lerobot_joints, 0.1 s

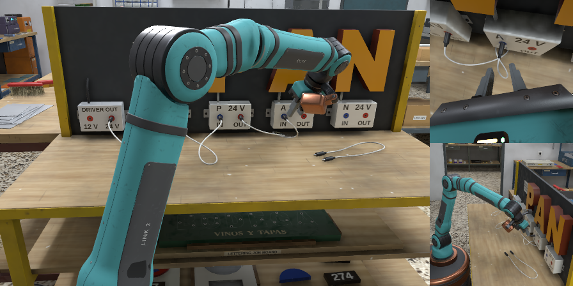R joints 68 15 84 33 74 99, 464 -680 113, 54 5 -84, 11 -99 1, 32. Camera -458 -14 440, 86 -36 -37, -38 -92 1
{"j1.pos": 67.7, "j2.pos": 14.9, "j3.pos": 83.9, "j4.pos": 32.6, "j5.pos": 73.6, "j6.pos": 98.7, "grip.pos": 30}

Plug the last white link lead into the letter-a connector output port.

{"j1.pos": 70.1, "j2.pos": 19.5, "j3.pos": 77.7, "j4.pos": 32.1, "j5.pos": 88.1, "j6.pos": 79.6, "grip.pos": 30}
